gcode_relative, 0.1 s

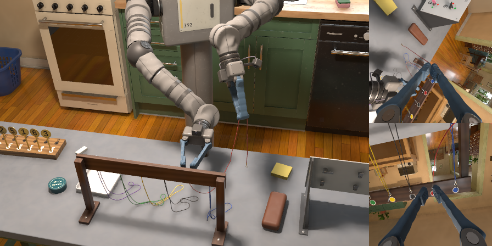R 858 -201 1010, 91 -42 -4, 42 91 1, 13. L 802 -13 1127, 67 5 -74, 74 6 67, 0. Camera 1907 -356 1965, -79 12 -60, 18 98 -5

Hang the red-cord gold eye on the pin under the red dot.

T1 G91 G1 X-11.2 Y5.3 Z4.6 A5.6 B-0.9 C0.1 S13.0
